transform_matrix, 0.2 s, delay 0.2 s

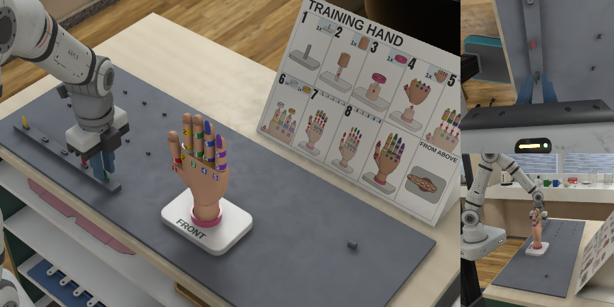R 406 252 933, 0 0 -100, 98 22 0, 16. Camera -10 -684 1906, 44 58 -68, 79 -61 0
matrix: -0.220 0.975 -0.004 0.406 0.975 0.220 0.000 0.252 0.001 -0.003 -1.000 0.933; gripper: 0.016

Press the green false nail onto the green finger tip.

matrix: -0.220 0.975 -0.003 0.406 0.975 0.220 0.001 0.252 0.001 -0.003 -1.000 0.933; gripper: 0.002
